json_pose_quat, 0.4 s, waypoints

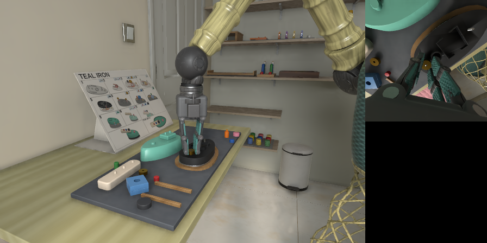R 736 -36 71, 0 0 -100, -100 0 0, 19. Camera 830 582 306, -11 -96 -25, -99 12 0
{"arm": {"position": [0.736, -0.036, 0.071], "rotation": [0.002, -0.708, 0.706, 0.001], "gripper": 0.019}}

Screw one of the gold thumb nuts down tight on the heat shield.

{"arm": {"position": [0.737, -0.035, 0.077], "rotation": [0.005, -0.731, 0.682, -0.003], "gripper": 0.029}}
